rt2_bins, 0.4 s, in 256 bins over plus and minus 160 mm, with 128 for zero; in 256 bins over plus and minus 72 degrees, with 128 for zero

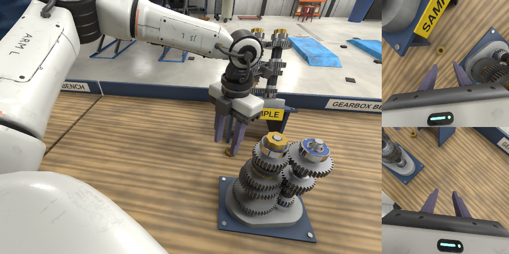R 593 -173 145, 19 41 -89, 91 -41 0, 46. L 483 217 82, -1 0 -100, -21 -98 0, 51. Base. Head 40 40. Camera 135 55 456, 58 49 -64, 65 -76 0

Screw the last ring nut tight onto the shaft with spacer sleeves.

0 128 128 128 128 128 128 164 128 130 115 128 127 144 154 128 128 128 128 128
